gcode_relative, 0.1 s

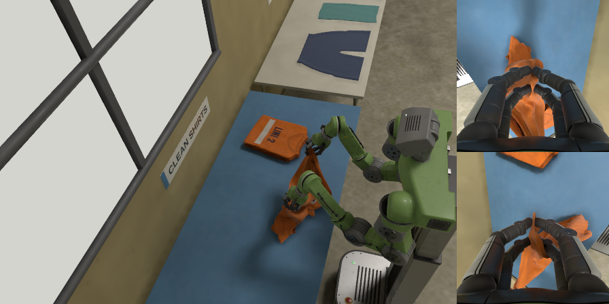R 478 -271 1132, 50 4 -86, -85 -16 -50, 0, tips 19 -7 147, 18 9 148, -18 8 148, -18 -7 147. L 512 59 1120, 37 -6 -93, 89 -24 38, 0, tips 18 6 147, 18 -10 148, -18 -8 148, -18 8 148. Base. Camera 280 1030 2710, 30 -58 -76, -94 -31 -13

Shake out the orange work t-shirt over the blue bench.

T1 G91 G1 X6.6 Y6.3 Z15.1 A0.2 B-1.8 C-0.5 S0.0
T2 G91 G1 X5.6 Y9.3 Z15.2 A-0.6 B-2.4 C1.0 S0.0
